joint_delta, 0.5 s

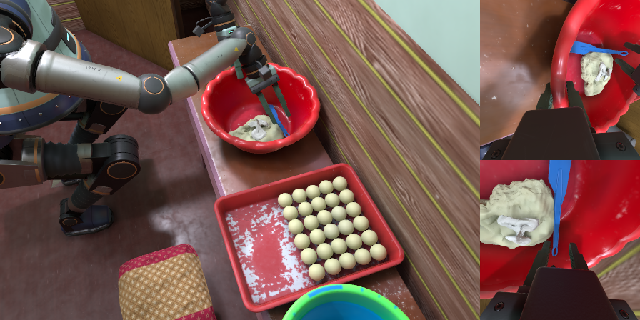R joints 66 19 -66 54 27 -88 -56, 636 -296 92, 31 -50 -81, 94 4 33, 32. L joints 75 -3 -83 39 97 -60 44, 577 -97 98, 9 -52 -85, 13 -84 53, 23. Torso joints 24. Camera 321 -918 838, 18 56 -81, 95 -32 -1

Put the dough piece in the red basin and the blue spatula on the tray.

R479485490457483548505500 L499499500498500500499495
